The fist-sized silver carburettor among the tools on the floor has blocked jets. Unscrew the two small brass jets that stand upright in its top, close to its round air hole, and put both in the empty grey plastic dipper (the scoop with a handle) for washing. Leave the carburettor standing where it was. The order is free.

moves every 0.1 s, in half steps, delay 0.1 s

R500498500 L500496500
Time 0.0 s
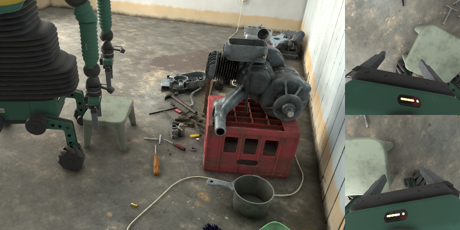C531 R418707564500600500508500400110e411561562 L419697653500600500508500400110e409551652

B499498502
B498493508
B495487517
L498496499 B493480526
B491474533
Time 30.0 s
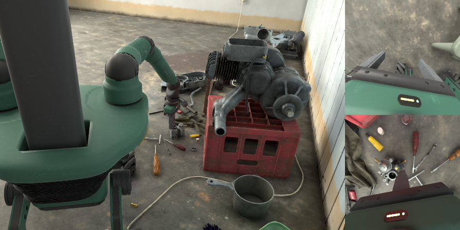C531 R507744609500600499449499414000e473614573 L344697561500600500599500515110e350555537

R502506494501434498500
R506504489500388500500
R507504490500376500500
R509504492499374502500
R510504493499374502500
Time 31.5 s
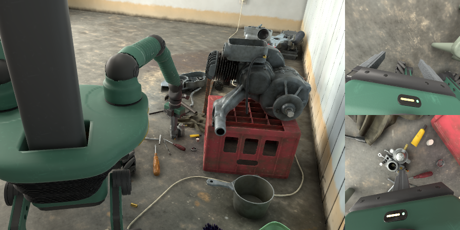C531 R510744607500600500571500429000e484612570 L344697561500600500599500515110e350555537

R488486503500622500500e450506513
R488496506500622500500e460512507
R491500508500620500500
R493514510500620500500
R496528509500606500500
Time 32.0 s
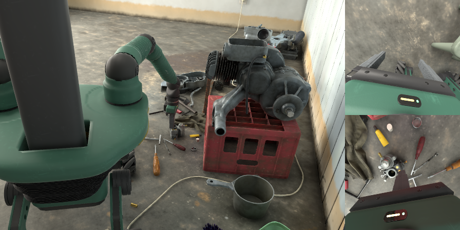C531 R507742609500600500469500405000e474612573 L344697561500600500599500515110e350555537

R499520502501524498500
R503506492501432498500
R506504489500386500500
R508504489499376502500
R510504490499376502500
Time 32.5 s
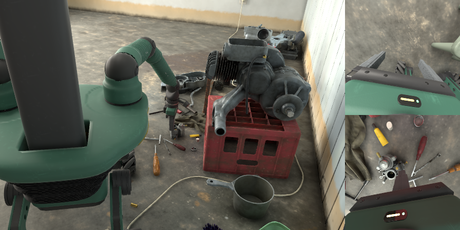C531 R507745608500600500492500400000e475615572 L344697561500600500599500515110e349555537

R512504494500376500500
R514504495500374500500
R511500498498390499500
R504486498498474499500
R494472498500564500500
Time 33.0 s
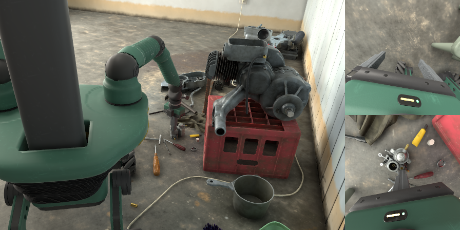C531 R510745607500600500579500439000e484613570 L344697561500600500599500515110e349555537

R489472502500610500500e457484510
R488486503500622500500
R488496503500622500500
R492500507500622500500
R494514511500622500500
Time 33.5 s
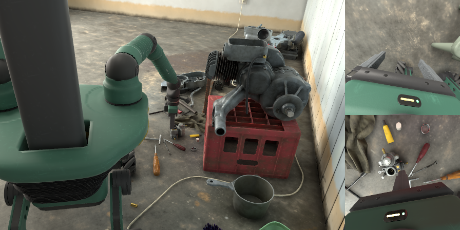C531 R507741608500600500490500400000e475611572 L344697561500600500599500515110e350555537

R493528510500606500500
R496520502501522498500
R503506492501432498500
R507504490500386500500
R510504490500376500500
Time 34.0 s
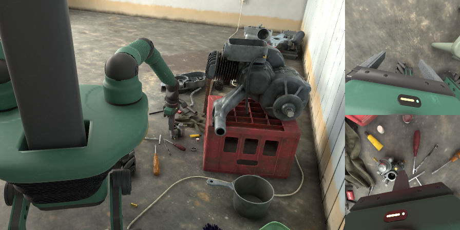C531 R507745608501600500470500405000e473616572 L344697561500600500599500515110e349555537

R512504491499376502500
R512504494499376502500
R512504497500374500500
R511500498500390500500e525500494
R504486498500474500500
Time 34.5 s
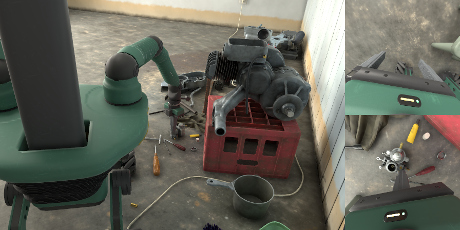C531 R510745607500600500572500430000e482613571 L344697561500600500599500515110e349555537

R494472498500564500500
R489472502500610500500
R488486503500622500500
R489496504500622500500
R491500508500622500500
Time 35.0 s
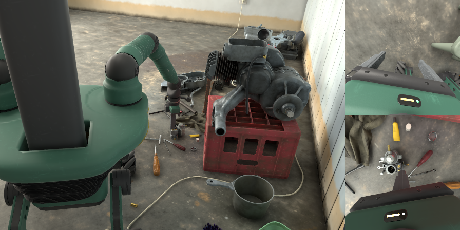C531 R508741607500600500513500401000e478610572 L344697561500600500599500515110e350555537

R492514511500622500500
R494526511500606500500
R499520502500522500500
R503506492501432498500
R507504488501386498500
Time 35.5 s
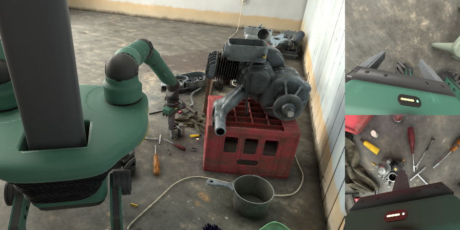C531 R507745609500600500451500413000e472617573 L344697561500600500599500515110e350555537

R508504489500376500500e530496497
R512504491499376502500
R512504494499376502500
R514504495500376500500
R514504498501384498500
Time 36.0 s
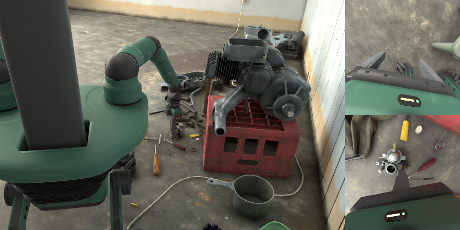C531 R509745607499600500555501417000e480614571 L344697561500600500599500515110e349555537

R508504499498424499500
R506504499498470499500
hold
hold
R497486498500548500500
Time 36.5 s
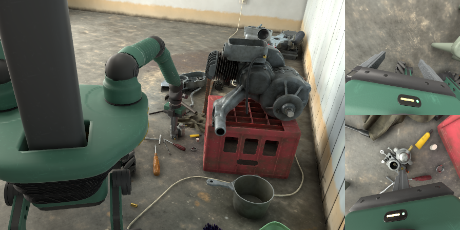C531 R510745607499600500585501448000e484613570 L344697561500600500599500515110e349555537

R492472497498598499500
R487472500500618497500
R488486503501620498500
R489496504500622500500
R491500508500622500500
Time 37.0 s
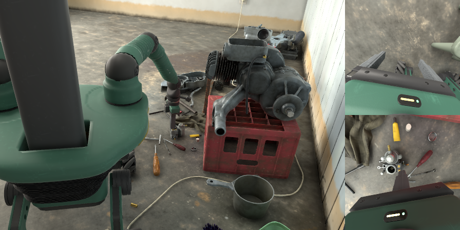C531 R508741607500600500513500401000e477610572 L344697561500600500599500515110e350555537

R493512512501622498500
R496528509500606500500
R499522502500522500500e492534497
R503506492501432498500
R506504489502386501500
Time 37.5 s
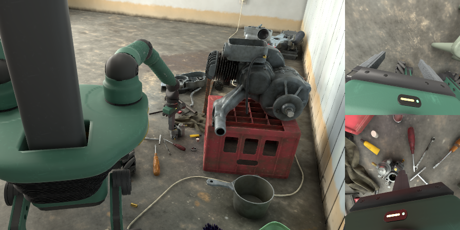C531 R507745609500600499451500413000e471618573 L344697561500600500599500515110e349555537

R508504489500376500500
R510504490500376500500
R512504494500376500500
R514504495497376500500
R511500498498392499500
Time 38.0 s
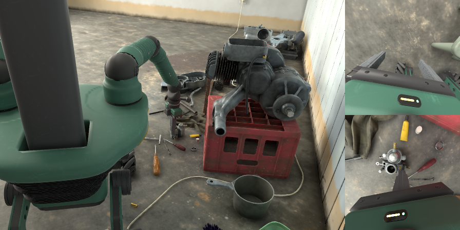C531 R509745607500600501555501417000e479613571 L344697561500600500599500515110e349555537

R504486498500474500500
R494472498500564500500
R489472502500610500500
R488486503500620500500
R489496504500622500500
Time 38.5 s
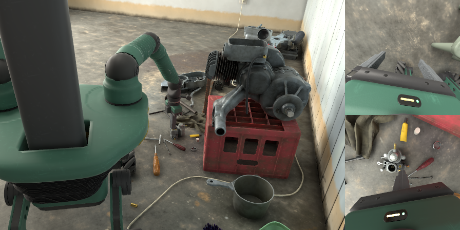C531 R509741607500600500534500406000e479610572 L344697561500600500599500515110e350555537

R491500508500622500500
R494512511500622500500
R494528508500604500500
R497522500500522500500e492530497
R503506492501434498500e510504500
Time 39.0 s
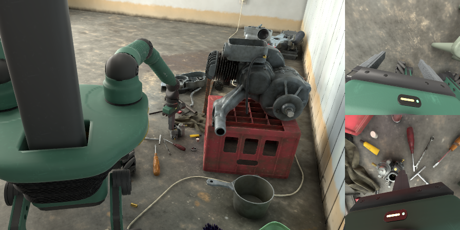C531 R507745609500600500441499420000e471617573 L344697561500600500599500515110e350555537

R507504490500386500500e522492497
R510504490500376500500e529488494
R512504491500376500500
R512504494500376500500
R512504497500374500500
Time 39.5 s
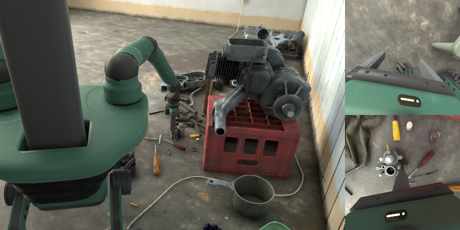C531 R508745607500600500535500406000e477614572 L344697561500600500599500515110e349555537

R513500500500390500500
R503486500500474500500
R494472498498564499500
R489474502498610499500
R489486504500622500500
